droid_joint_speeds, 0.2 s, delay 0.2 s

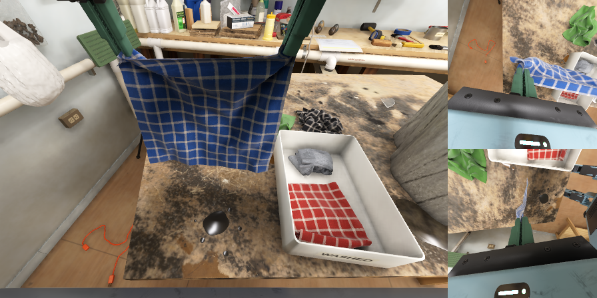R joints 148 28 -86 83 -59 100 -39, 482 -105 401, 5 19 -98, -98 -20 -9, 2. L joints 148 34 -83 96 105 -105 65, 485 162 399, 30 0 -95, 1 -100 0, 2. Torso joints 425. Base. Head 0 47. Camera 184 0 483, 68 0 -73, 0 -100 0

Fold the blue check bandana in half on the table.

[0.00, 0.00, 0.00, 0.00, 0.00, 0.00, 0.00, 1.00, 0.00, 0.00, 0.00, 0.00, 0.00, 0.00, 0.00, 0.98, 0.000, 0.000, 0.000, 0.00, 0.00, 0.00]
